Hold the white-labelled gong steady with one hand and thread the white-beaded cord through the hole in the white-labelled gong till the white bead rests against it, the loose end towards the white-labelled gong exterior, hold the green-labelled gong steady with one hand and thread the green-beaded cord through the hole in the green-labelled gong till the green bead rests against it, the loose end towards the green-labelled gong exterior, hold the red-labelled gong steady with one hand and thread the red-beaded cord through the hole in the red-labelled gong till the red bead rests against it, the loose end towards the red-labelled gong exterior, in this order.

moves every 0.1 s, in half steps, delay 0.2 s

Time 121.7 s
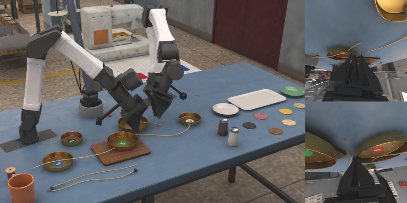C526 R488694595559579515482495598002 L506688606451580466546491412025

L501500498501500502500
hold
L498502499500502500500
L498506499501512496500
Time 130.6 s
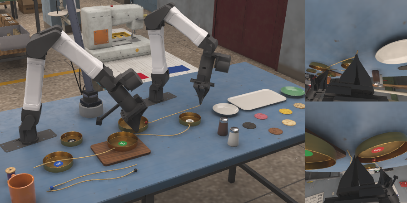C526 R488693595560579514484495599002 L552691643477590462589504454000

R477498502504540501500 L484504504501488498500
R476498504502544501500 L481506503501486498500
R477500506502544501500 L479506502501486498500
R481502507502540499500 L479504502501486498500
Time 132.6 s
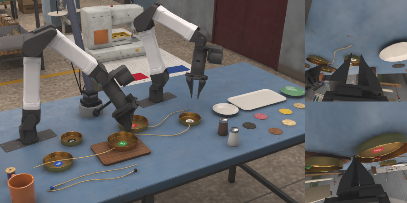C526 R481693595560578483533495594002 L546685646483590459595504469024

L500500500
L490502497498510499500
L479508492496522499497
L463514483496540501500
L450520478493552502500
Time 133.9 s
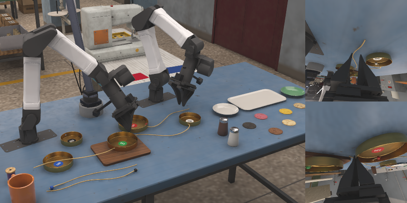C526 R481693595560578483533495594002 L531691639462587468564500423021

L504506499507508491497
L511514497514516481496
L516522496517518476500
L518526497517518476500
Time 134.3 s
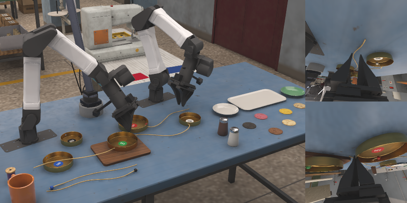C526 R481693595560578483533495594002 L530691639462588471562500421019

L511524497511512484500
L507520498
L502512501
L500506500501500498500
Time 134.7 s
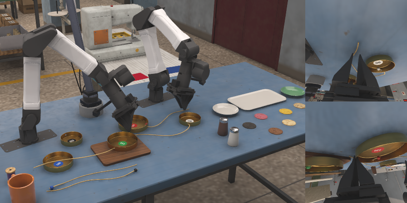C526 R481693595560578483533495594002 L533695639473595483552500415017

hold
L502500501501500498497
L502500501500500500497
L500500500500500500486
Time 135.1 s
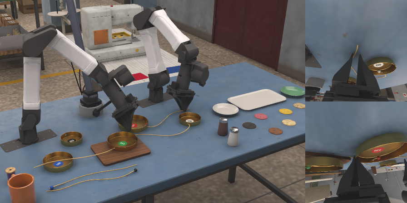C526 R481693595560578483533495594002 L533697638473595484551500414017

hold
hold
hold
hold
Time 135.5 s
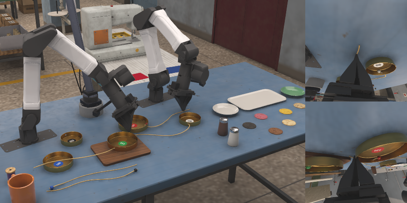C526 R481693595560578483533495594002 L533697638473595484551500414000

hold
hold
hold
hold
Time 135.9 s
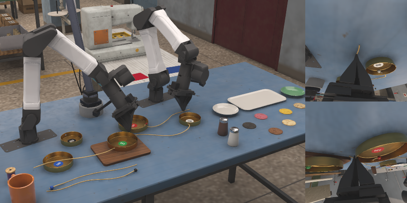C526 R481693595560578483533495594002 L533697638473595484551500414000

hold
hold
hold
hold
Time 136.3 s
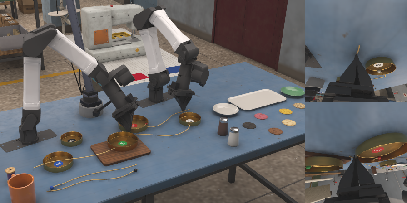C526 R481693595560578483533495594002 L533697638473595484551500414000

hold
hold
hold
hold
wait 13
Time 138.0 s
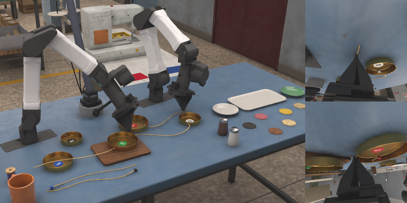C526 R481693595560578483533495594002 L533697638473595484551500414000

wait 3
L503498503500496500500
L509496507500492500500
L513492512499484502500
L518488518497480503500
L520488518497476503500
L518490518499478504500
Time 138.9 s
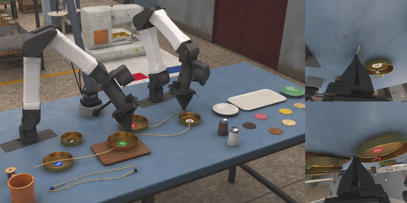C526 R481693595560578483533495594002 L535696640474595483556500417000

L515492515499482502500
L509494511499486502500
L506496508
hold
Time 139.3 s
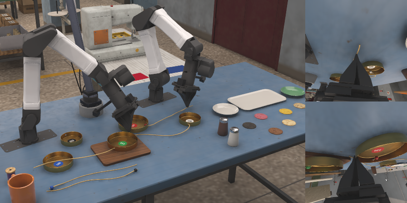C526 R481693595560578483533495594002 L538694643475594478567500425000

hold
hold
hold
hold
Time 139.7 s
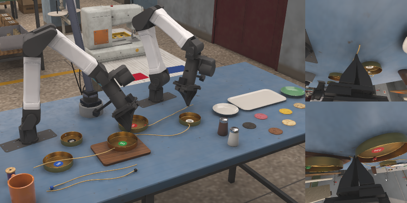C526 R481693595560578483533495594002 L539694643475594476569500428000

hold
hold
hold
hold
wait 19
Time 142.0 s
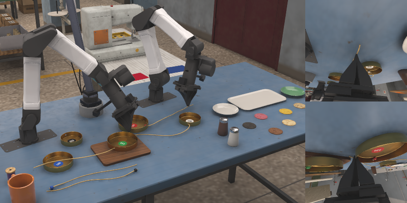C526 R481693595560578483533495594002 L539694643475594476569500428000

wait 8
R496502505504506501500 L503498503500498500500
R496500507504514501500 L507496506500496500500
R495498511502526501500 L503496505499494502500
R496496513502534501500 L497494503498492501500
R496496515500544500500 L491496502498490501500
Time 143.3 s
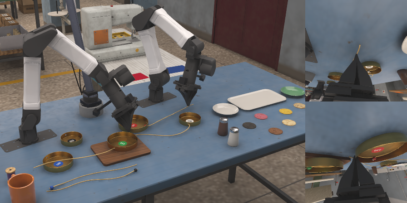C526 R481693595559579482536494593002 L539693644475594476570500429000

R499496518500552500500 L487500501498486501500
R500496521499558498500 L483502501497484503500
R499498525499560498500 L481504501497484503500
R501498525499560498500 L482502499497486503500
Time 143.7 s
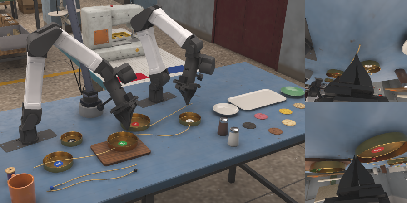C526 R480693599552579468559494580002 L538693644475593472575500433000

R504498524498558499500 L484502500497486503500
R506500523498552499500 L485504500497486503500
R505502518496544499500 L488506499498488501500
R504502514496532499500 L490508499498492501500
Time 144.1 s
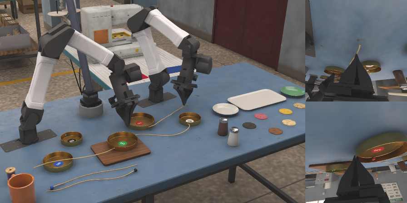C526 R480693604536580451585494553002 L534693644476592468581500441000

R504504507496522499500 L494506498498494501500
L496504499
R503502497498506499500
R503502497
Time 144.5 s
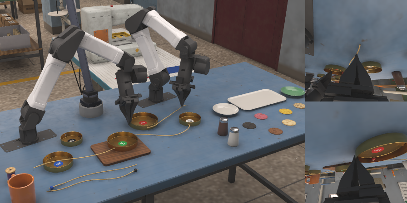C526 R481693608524579444595493532002 L532694644477591465584500446000

hold
hold
hold
hold
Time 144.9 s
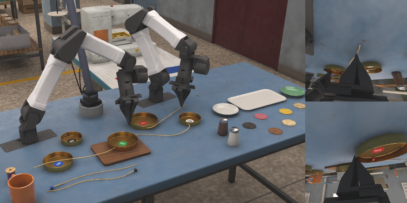C526 R481693608523579444595494530002 L532695644477591464584500446000

hold
hold
hold
hold
